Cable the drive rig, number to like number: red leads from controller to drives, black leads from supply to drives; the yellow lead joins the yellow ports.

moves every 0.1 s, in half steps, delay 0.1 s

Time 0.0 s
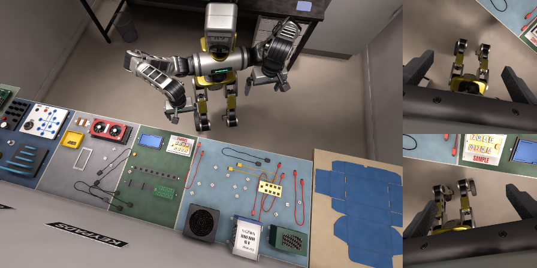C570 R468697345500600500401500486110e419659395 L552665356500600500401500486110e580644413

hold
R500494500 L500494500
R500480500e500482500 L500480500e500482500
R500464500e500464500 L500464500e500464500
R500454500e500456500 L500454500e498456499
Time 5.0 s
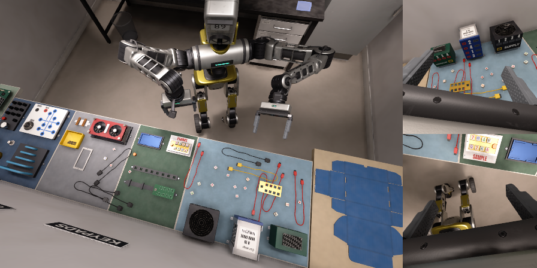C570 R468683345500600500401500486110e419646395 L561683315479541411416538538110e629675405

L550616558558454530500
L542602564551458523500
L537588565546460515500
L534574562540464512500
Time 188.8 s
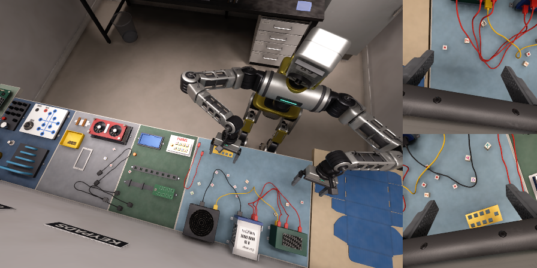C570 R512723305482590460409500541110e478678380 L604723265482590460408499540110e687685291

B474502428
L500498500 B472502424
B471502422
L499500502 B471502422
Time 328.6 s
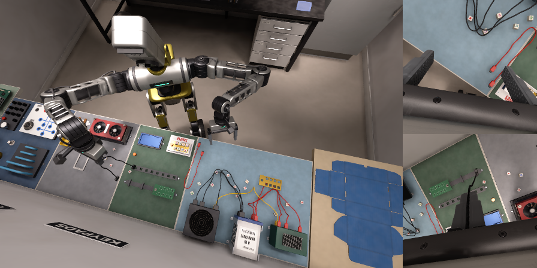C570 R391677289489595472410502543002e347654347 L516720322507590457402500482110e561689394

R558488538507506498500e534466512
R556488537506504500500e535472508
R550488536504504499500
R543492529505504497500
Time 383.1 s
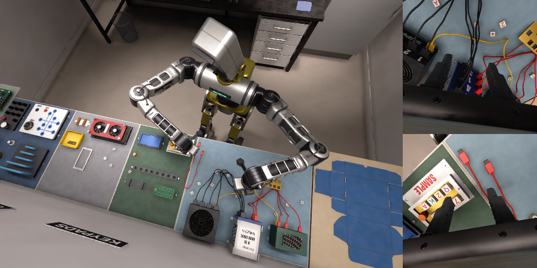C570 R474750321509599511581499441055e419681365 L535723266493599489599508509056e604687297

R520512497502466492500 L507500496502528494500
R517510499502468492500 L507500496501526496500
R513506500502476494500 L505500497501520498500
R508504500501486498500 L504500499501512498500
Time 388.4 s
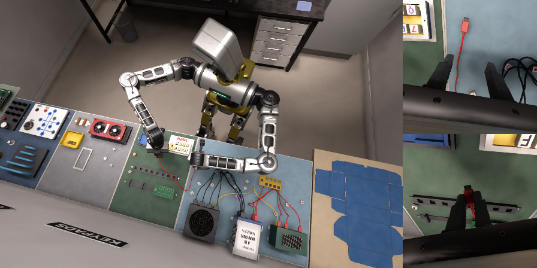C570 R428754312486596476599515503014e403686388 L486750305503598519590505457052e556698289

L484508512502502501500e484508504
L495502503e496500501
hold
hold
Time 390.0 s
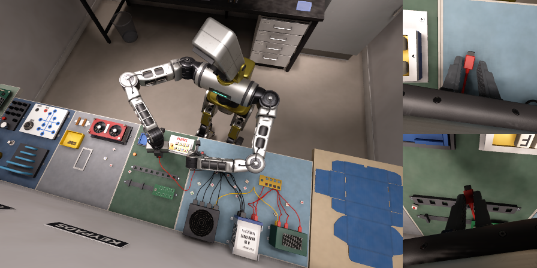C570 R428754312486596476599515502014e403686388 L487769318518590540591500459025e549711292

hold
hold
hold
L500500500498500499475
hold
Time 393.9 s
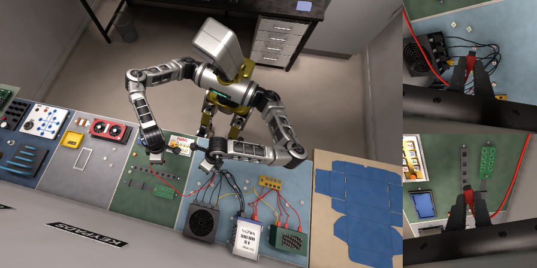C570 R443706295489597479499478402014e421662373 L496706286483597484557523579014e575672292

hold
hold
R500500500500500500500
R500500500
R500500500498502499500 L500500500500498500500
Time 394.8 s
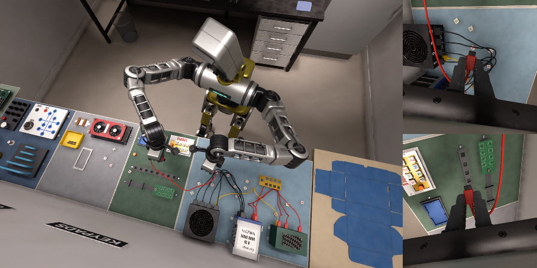C570 R443705298488597477476475406014e420661375 L497705286482597481540525588014e576672292

R500496515492534493500 L502496501500472506500
R500496515493534494500 L503496503500472506500
R502498515494534492500e497488516 L503496503502470507500
R502498513492534491500 L502496501502470509500
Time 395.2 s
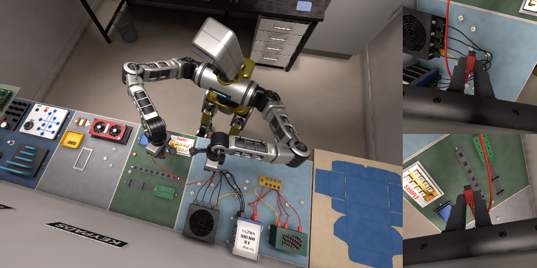C570 R444705301486596474451471418014e418660379 L497704287482596478519526595014e577670293

R502496513492534491500 L502498501502472509500
R502496515492534491500 L504498501502472507500
R502496515492534491500 L504496501502472507500
R500496515492534491500 L501496502502472509500
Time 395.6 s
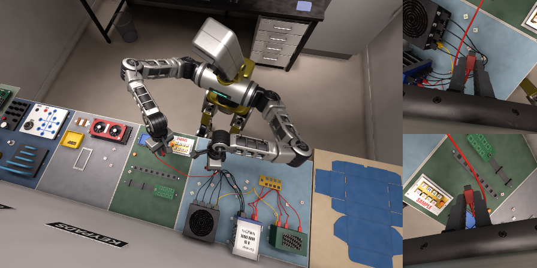C570 R444704304486595472430470436014e417658382 L498704287481595475496525597014e578670293

R500496513492534491500 L501496502502472509500
R502496513492534491500e500488515 L502496501502472509500
R502496515492534491500 L502496501502472509500
R502498515492534491500 L503498503502472509500
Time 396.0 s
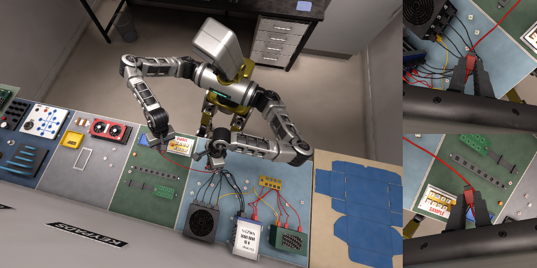C570 R444703307484594470414472458014e417656386 L498703287480594472473522594014e578669294

R500498515492532491500 L501498502502472509500
R500496513490532491500 L502496501502474509500e505490506
R502496513490534491500 L502496501501474511500
R502496515491534489500 L503496503503472511500
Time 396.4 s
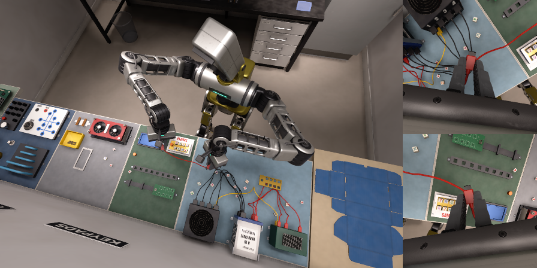C570 R445702310483593467404476483014e416655389 L499702287480593469453519586014e579668294

R502496515491534489500e499488518 L504496501503472511500
R502498515491532489500 L502496501502472509500
R502496515490532491500 L502498501502472509500
R500496513491532489500 L501498502503474511500
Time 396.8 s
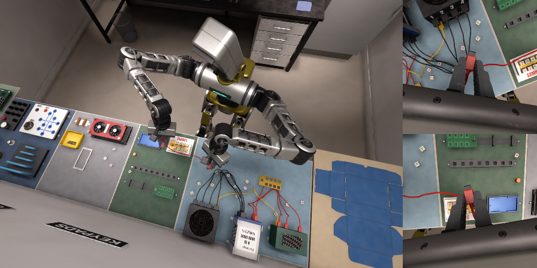C570 R445701314482592465402484509014e415653393 L499701288480592466434513574014e580667295

R500496513491532489500 L501496502502474513500
R502496515491532489500 L504496501503474511500
R502498515491532489500 L504496501501474511500
R500498513491530489500 L502496501501476511500
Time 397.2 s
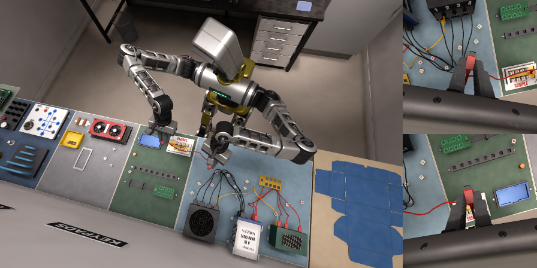C570 R445701317480591463406494534014e415652396 L500701288479591464420505559014e581666295

R502498509494522492500 L502498501502482507500
R500498506495514494500e504492507 L500498500501488504500
R501500502499508498500
L499500502499498502500
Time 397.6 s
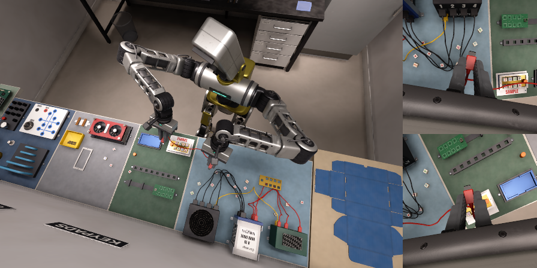C570 R446700319479590462412501548014e415651398 L500700288479590461413500549014e581666295

R500500500
hold
hold
B500500496
B500500490
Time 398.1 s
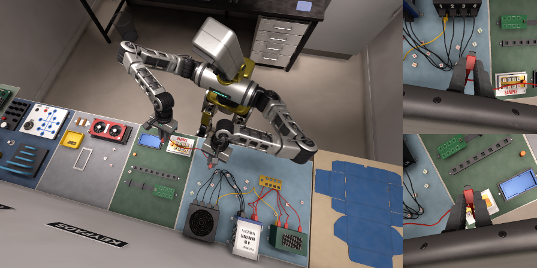C570 R446700319479590462413500549014e415651398 L500700288478590461413500549014e581666295

B500500483
B500500475
B500500468
R498500501 B500500461
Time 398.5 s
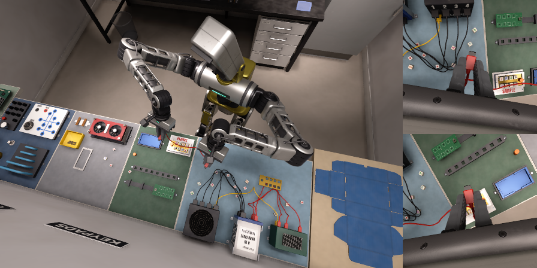C570 R442700323477590463415500553014e415651404 L495700290477590462415500553014e576666293

B500500455
L498500501 B500500449
B500500443
B500500438
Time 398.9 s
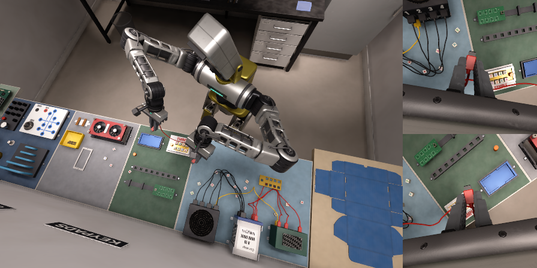C570 R432700335473590467423500564014e417651419 L480700295472590466423500564014e561666287

R499500502 B500500434
B500500430
B500500426
B500500422
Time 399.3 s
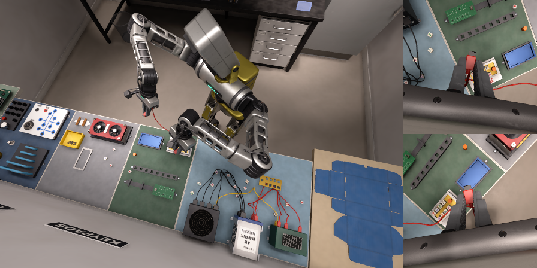C570 R421700355467590473437500578014e422651441 L459700307466590472437500578014e537666282

B500500420
B500500419
B500500418
B500500417
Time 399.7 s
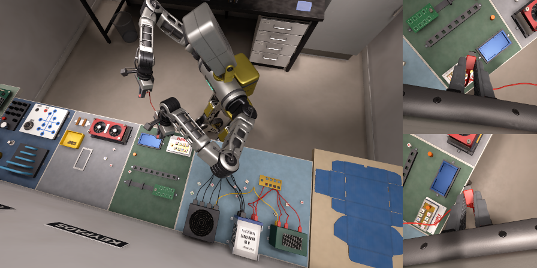C570 R413700382461590482458501591014e435651465 L439700326460590481458500591014e508666283

B500500418
B500500419
L500500500 B500500420
B500500422
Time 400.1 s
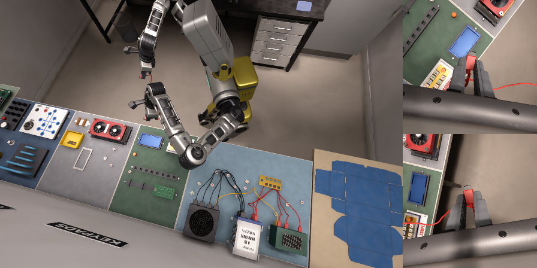C570 R412700411458590492482501598014e455651485 L423700350457590492482500598014e479666292

B500500425
B500500428
B500500432
B500500437
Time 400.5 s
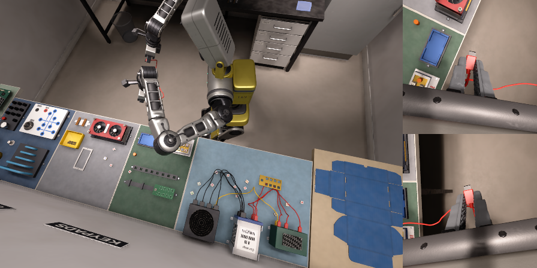C570 R418700437457590502506501600014e476651500 L414700375456590502506500600014e456666305

B500500442
B500500448
B500500454
B500500460
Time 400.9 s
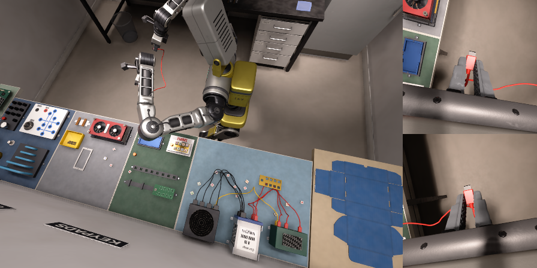C570 R426700456458590510524501597014e495651507 L411700396457590510524500597014e440666320

L501500498 B500500466
R499500498 B500500473
B500500480
B500500488
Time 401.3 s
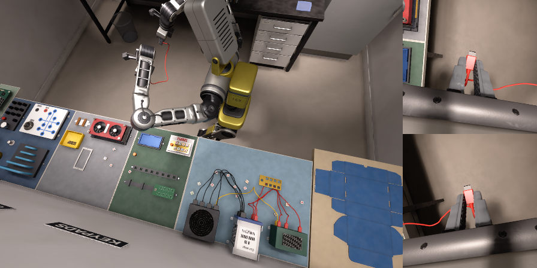C570 R433700467459590514534500594014e507651510 L412700408458590515534500594014e432666329

L499500498
B496500504
B487500513
B476500522
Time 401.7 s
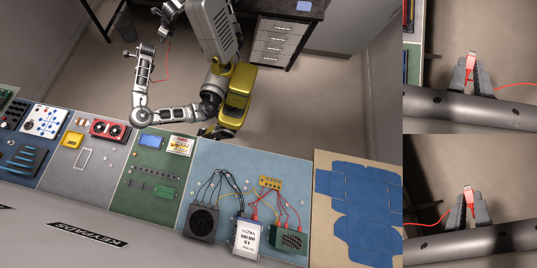C570 R434701468460590515535500593014e509651510 L412700410459590516535500594014e431666330

R503496497 L505496497500500500500 B466499532
B458498541
R501498498 B451498548
B444497554
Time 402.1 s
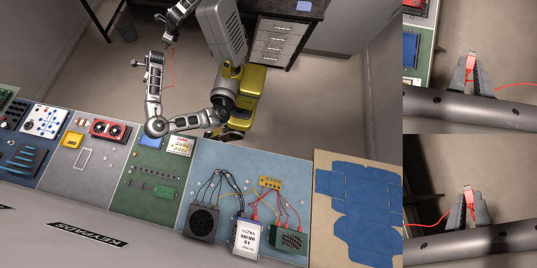C570 R441700455458590511527500596014e512651503 L425700394458590512527500596014e451666318

L502500499 B439497559
R502500499 L502500499 B436496563
B434496565
L500500500 B433496565
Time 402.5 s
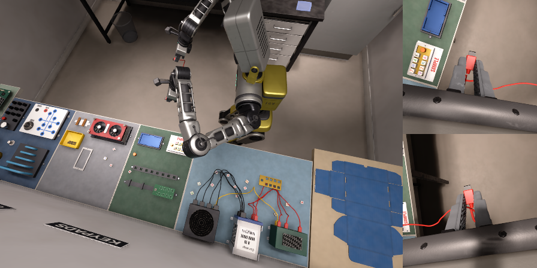C570 R458700431457590504509500600014e519651491 L453700369456590504509500600014e492666298

R502498501499498502500 B434496564
B437496561
R499500502500500500500 B442497557
B447497552
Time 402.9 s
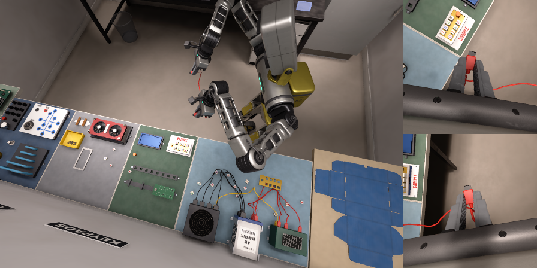C570 R482700409456590495489500599014e529651481 L489700347456590496489500599014e541666286

R498502501 B454498546
B462499538
L498500501 B470499529
B480499520
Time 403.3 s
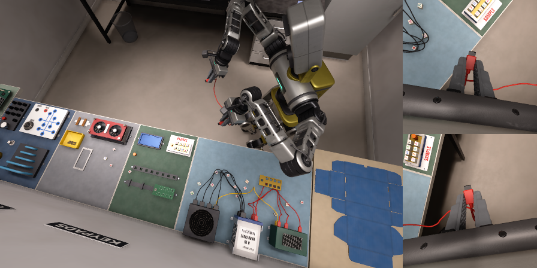C570 R501700397458590489475500597014e538651474 L517700337457590489475500597014e577666283

L497500503 B490500510
R498502501 B498500505
B502500508
B502500517
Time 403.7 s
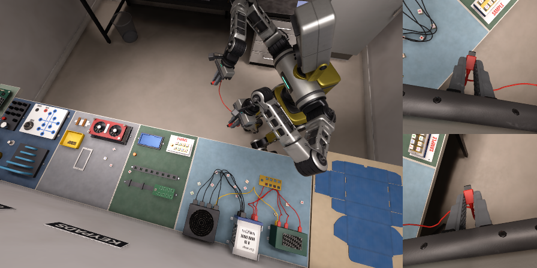C570 R506700394458590487471500596014e540651473 L524700335458590487471500596014e587666283

B502501526
B503501535
L501500498 B504500543
R499500498 B504500551
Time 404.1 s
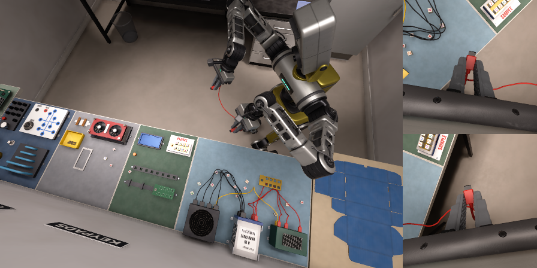C570 R506700385459590484464500593014e533651466 L528700327459590484464500593014e594666280

L501500498 B505500557
B506500563
B506500568
B507501572
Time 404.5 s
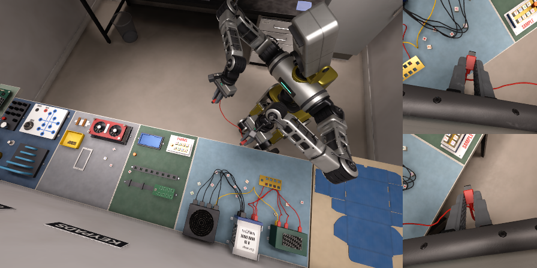C570 R507700365463590477448500586014e520651449 L539700311462590477449500586014e612666277

L502500501 B507501576
R501500498 B507501579
B507500580
B508500580
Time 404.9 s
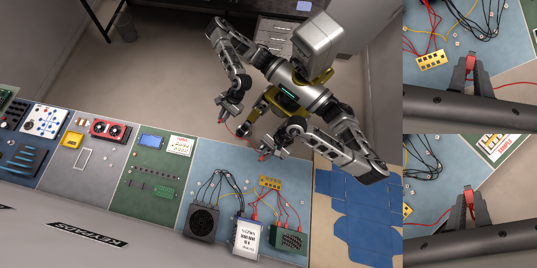C570 R515700338469590470430500572014e508651423 L558700293468590469430500572014e638666277

B508500580
B507501579
B507501577
B507501574
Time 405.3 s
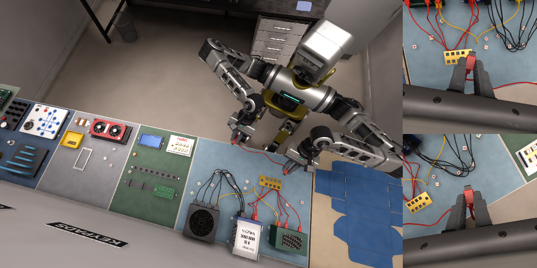C570 R529700313477590463415500552014e502651394 L582700280477590463415500553014e663666283

B507500569
B506500564
B505500558
B505500552
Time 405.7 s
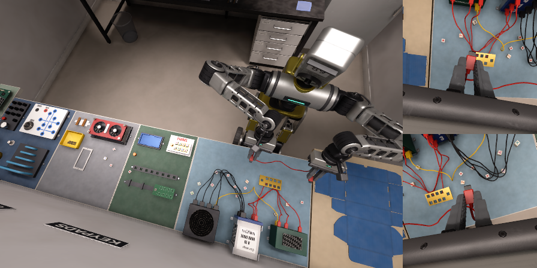C570 R546700294486590459406500533014e503651367 L605700273485590459406500533014e684666294

B504500545
R498500501 L498500499 B503500537
B503501529
B502500520
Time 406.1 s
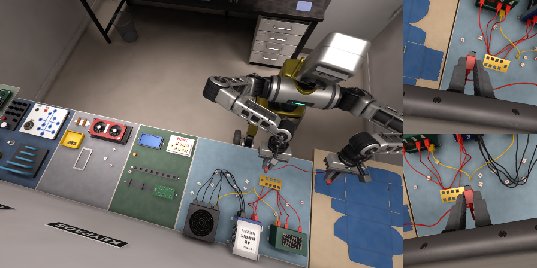C570 R560700284492590457402500519014e506651350 L621700272491590457402500520014e696666303

L498500499 B501500511
R498500501
hold
hold
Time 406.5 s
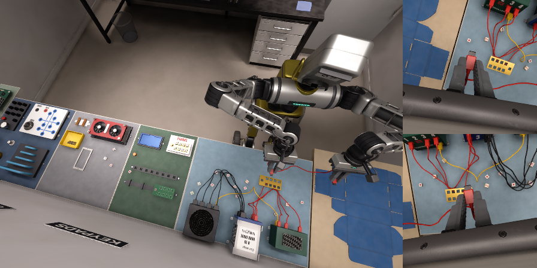C570 R564700281494590457401500515014e507651346 L625700272493590457401500516014e699666306

hold
hold
R498506491 L494510492
R495514482 L487522480
R491524466500502500500 L477540464500502500500
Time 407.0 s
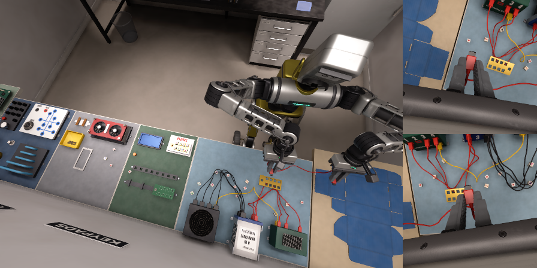C570 R563701281494590457401500515014e507651345 L625701271493590456401500516014e698666305

R489532453500504500500 L468554451500504500500
R487538444500504500500 L464562446500504500500
R486540442498504499500 L463566441500504500500
R486540442498504499500e515516469 L461566441500504500500
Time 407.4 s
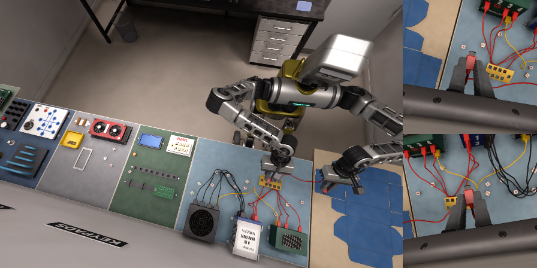C570 R561707272493590457402500517014e509655340 L618712261493590457402500518014e692671300

R488540442499504502500 L461566441498504501500
R486540442499504502500 L461566441498504501500
R486540442500504500500 L461566441500504500500e452530480
R486540442498504499500 L459566440500504500500e449528483
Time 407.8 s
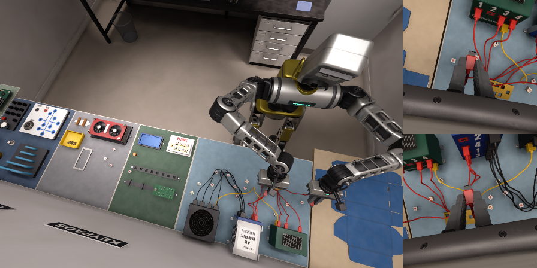C570 R558716259491590458402500521014e512659333 L610726248491590457402500521014e683679295

R487540444498504499500 L461564441499504502500
R489536447 L464562444499504502500
R488534449500502500500 L468556447
R490528457 L475544457498502499500
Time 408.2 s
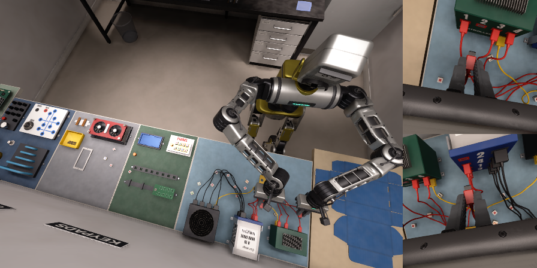C570 R555725246490590457403500523014e516666326 L601741236490590458403500523014e671687291

R493524467498502499500e518514482 L483532466
R495518476 L491522474
R495514480 L495514480
R496510486 L496510484
